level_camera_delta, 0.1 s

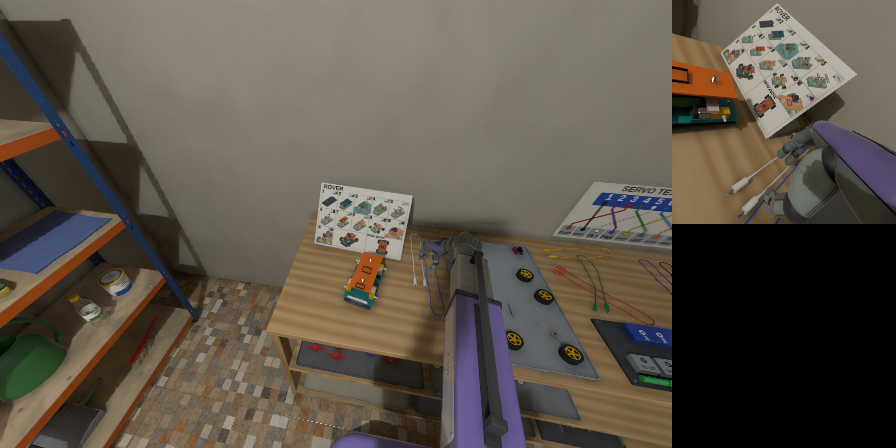R 358 753 645, -4 100 -1, -26 0 97, 42, tips 15 19 122, 24 76 123, 6 75 123, -9 31 78, -19 32 71. Base. Camera 1680, 0 65 76, 100 0 0

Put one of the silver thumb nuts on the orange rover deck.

R567517498500525498499t500501500i499498499m500498500r500500499l500500501 B500500500
